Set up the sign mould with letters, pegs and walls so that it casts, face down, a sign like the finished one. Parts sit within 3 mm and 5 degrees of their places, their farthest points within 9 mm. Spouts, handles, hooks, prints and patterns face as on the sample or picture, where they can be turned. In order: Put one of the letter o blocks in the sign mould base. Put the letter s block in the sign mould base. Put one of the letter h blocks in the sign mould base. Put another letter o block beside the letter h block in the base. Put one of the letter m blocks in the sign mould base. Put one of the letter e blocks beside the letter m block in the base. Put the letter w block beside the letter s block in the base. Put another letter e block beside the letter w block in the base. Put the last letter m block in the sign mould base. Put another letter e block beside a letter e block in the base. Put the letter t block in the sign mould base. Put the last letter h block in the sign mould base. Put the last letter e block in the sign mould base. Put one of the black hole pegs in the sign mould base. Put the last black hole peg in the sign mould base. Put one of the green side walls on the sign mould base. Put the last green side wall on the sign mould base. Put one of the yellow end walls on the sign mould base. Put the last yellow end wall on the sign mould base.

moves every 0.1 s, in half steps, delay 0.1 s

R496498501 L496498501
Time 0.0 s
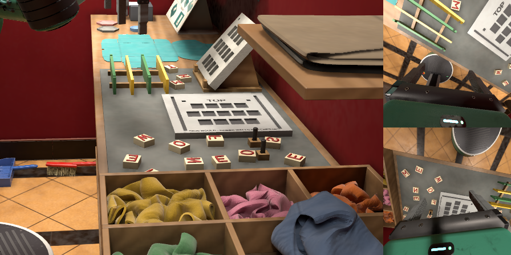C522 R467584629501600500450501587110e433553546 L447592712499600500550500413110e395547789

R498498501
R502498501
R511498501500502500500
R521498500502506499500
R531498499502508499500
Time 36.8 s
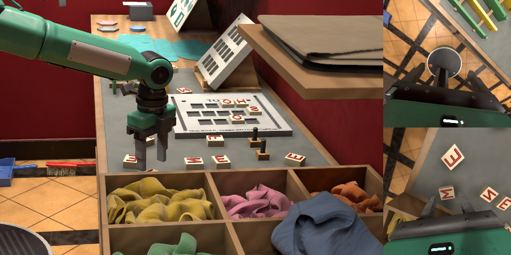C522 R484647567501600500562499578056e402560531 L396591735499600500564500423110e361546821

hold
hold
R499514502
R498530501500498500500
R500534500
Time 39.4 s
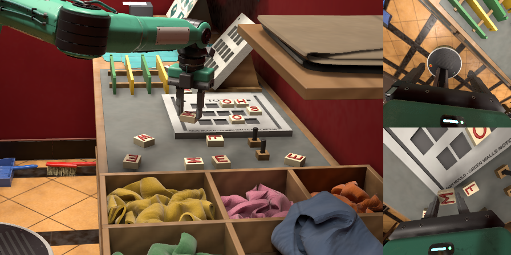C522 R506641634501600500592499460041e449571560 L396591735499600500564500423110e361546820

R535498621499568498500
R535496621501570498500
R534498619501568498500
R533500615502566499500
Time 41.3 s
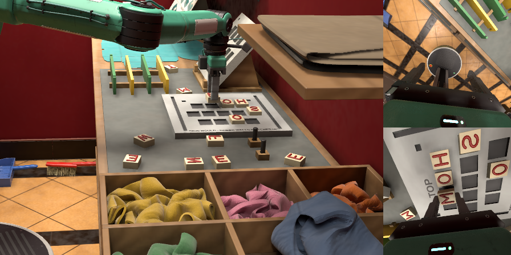C522 R521645685501600500517500401041e472577605 L396591735499600500564500423110e361546820

R496518499
R498514501
R498512501
R498510499
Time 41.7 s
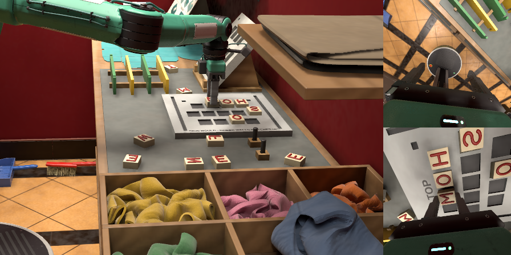C522 R521649685501600500516500401041e472579606 L396591735499600500564500423110e361546820

R498508501
hold
R498500501
hold
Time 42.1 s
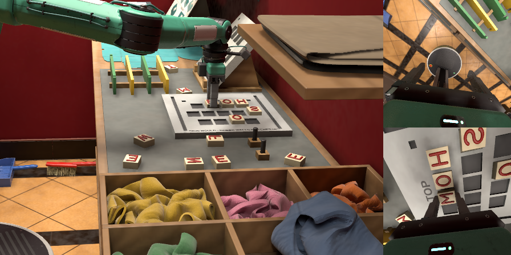C522 R521650685501600500516500401041e472580606 L396591735499600500564500423110e361546820

R498498501500500500500
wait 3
R498498501500500500515
hold
hold
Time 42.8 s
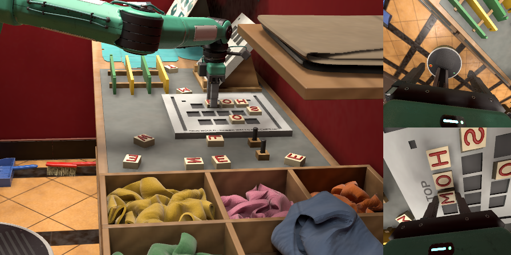C522 R521650685500600500516500401055e472580606 L396591735499600500564500423110e361546820

hold
R498496499
R498480492
R497458484499500498500
R499456452
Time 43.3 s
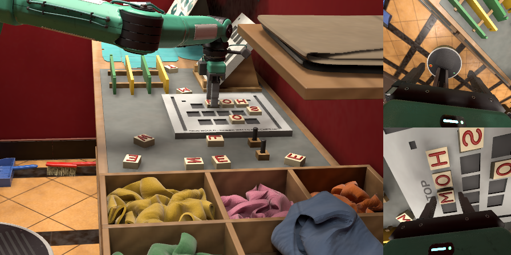C522 R521648684501600500516499401056e472579606 L396591735499600500564500423110e361546820

R500470415500498500500
R502486385500496500500
R501494373500496500500
R502496368500496500500
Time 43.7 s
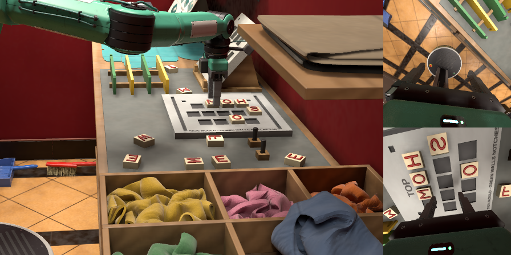C522 R522643665501600500518499402056e468576592 L396591735499600500564500423110e361546820

R502496370500496500500
R502498368500496500500
R502498368500494500500
R502496368
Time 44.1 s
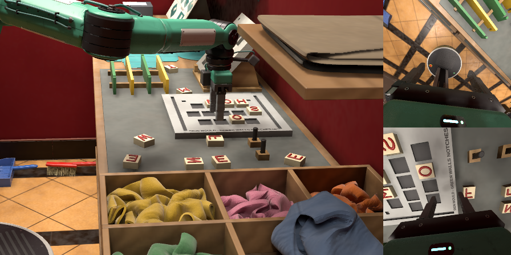C522 R523643636501600500521500402056e458574572 L396591735499600500564500423110e361546820

R502496368500496500500
R502498368498496501500
R503498372498496501500
R502502385500496500500
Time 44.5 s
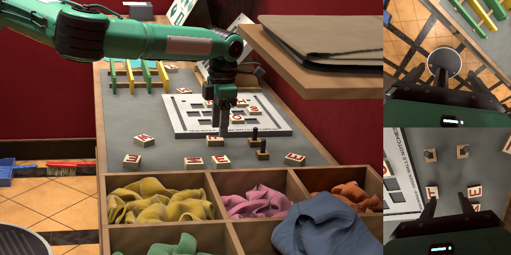C522 R524643604501600500524500403056e445571555 L396591735499600500564500423110e361546821

R499508404
R499514438
R499518473
R498514494
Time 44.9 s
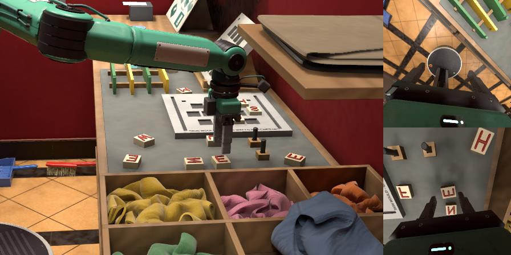C522 R524646590501600500526500403056e440571551 L396591735499600500564500423110e361546821

hold
hold
R498496501500498500500
hold
hold
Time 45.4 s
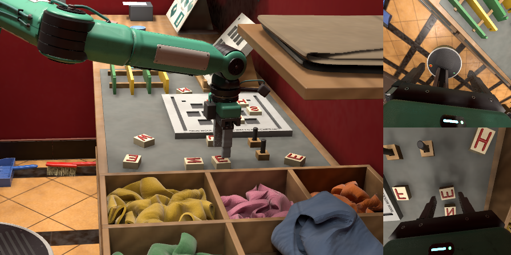C522 R524647590501600500526500403056e440571551 L396591735499600500564500423110e361546821

R496512501
R496526501499498498500e508500506
R498532499
R498524501500500500460
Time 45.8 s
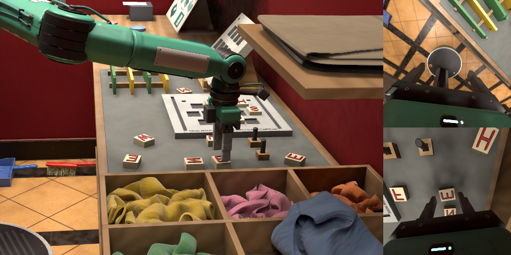C522 R524650590501600500527500404056e441571552 L396591735499600500564500423110e361546821

R496514501500500500460
R498504501500500500460
R498500499500500500490
R498496499500500500490
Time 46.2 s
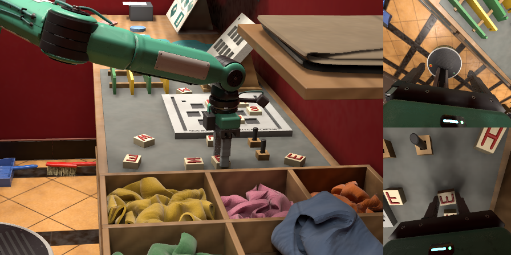C522 R524654590501600500527500404041e442572552 L396591735499600500564500423110e361546821

R498476499500500500490
R497454505499498498500
R493442521499482498500
R491442540500464500500
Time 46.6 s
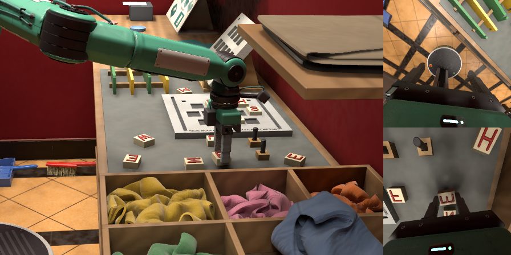C522 R524650590501600500528500404041e441571551 L396591735499600500564500423110e361546821

R491458557498450501500
R490478567498440501500
R489490570501436502500
R487494570501436502500
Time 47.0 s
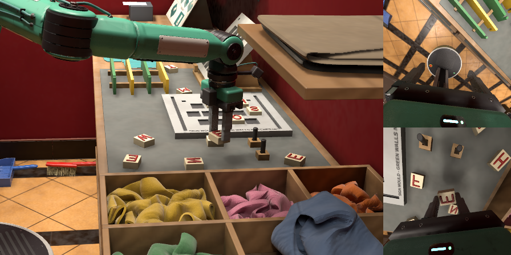C522 R523641601501600499559499419041e443570553 L396591735499600500564500423110e361546821

R485498571500434500500
R487498570500434500500e527502528
R488498572500434500500e527502530
R488496572500436500500e528504532
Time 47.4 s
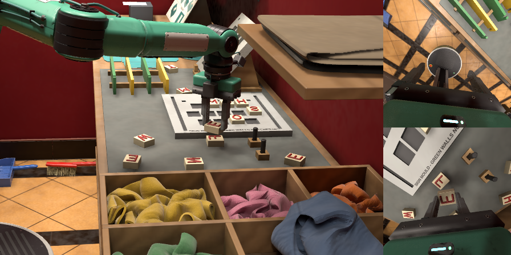C522 R520641616501600500590499457041e447571558 L396591735499600500564500423110e361546821

R487498570500436500500e528506533
R487498570500436500500e529504535
R487498570500436500500
R488496572500434500500
